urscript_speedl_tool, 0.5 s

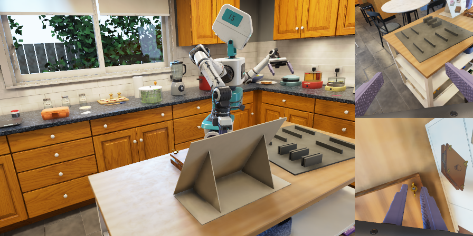R 179 452 1004, 0 100 -1, 3 0 -100, 26. L 783 221 1843, -4 50 -86, -100 3 6, 128. Base. Camera 535, -2 28 96, 100 6 0

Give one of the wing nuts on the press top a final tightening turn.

speedl(in_tool([0.039, -0.021, -0.053, 0.00, 0.01, -1.32]), a=5) # right
rq_move(195) # right
speedl(in_tool([0.000, 0.000, 0.000, 0.00, 0.00, 0.00]), a=5) # left
rq_move(0) # left
set_base([0.000, 0.000, 0.000])
